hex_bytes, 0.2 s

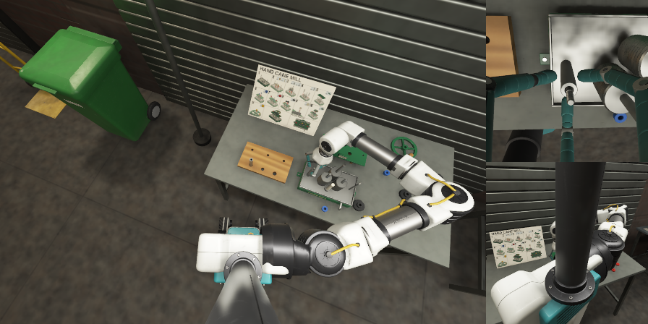R 343 1010 353, 4 100 -3, 63 -4 -77, 31, tips 0 -21 199, 18 11 200, -19 12 199. Base. Camera 1146, -1 93 36, 100 1 0

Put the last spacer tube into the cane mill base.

8048047C5800800800D328008008008008008008127F880D800800800
